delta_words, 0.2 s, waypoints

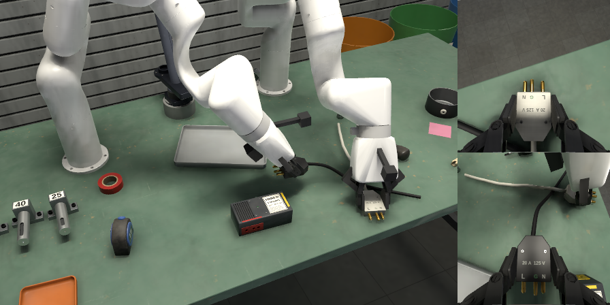R 131 690 782, 58 80 15, 25 0 -97, 49. L 320 744 702, 2 86 -51, -100 -1 -6, 49. Camera 774, -2 64 77, 100 3 0

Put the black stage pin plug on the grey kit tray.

R left 46 up 11 away 30 ccw 3 tipright 1 close 15 L right 0 tipaway 0 close 15
